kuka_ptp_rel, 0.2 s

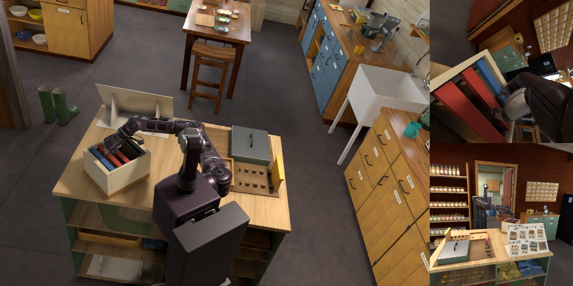R joints 85 22 -93 72 110 -47 -67, 588 40 188, 35 8 -93, -18 98 2, 13, tips 13 22 104, 13 57 106, 6 38 52, -8 36 47, -18 35 43. Torso joints 760. Base. Camera -512 459 1327, 54 -52 -65, -57 -80 17

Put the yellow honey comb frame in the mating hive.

PTP_REL {A1 3.88, A2 1.73, A3 -1.92, A4 4.00, A5 1.49, A6 0.25, A7 2.87}
GRIP(13.0)
SET_middle({middle_x 0.0, middle_y -0.2, middle_z 5.3})
SET_ring({ring_x 0.1, ring_y -1.3, ring_z 5.5})
SET_little({little_x 1.0, little_y -2.0, little_z 4.1})
SET_torso({t1 -2.1})
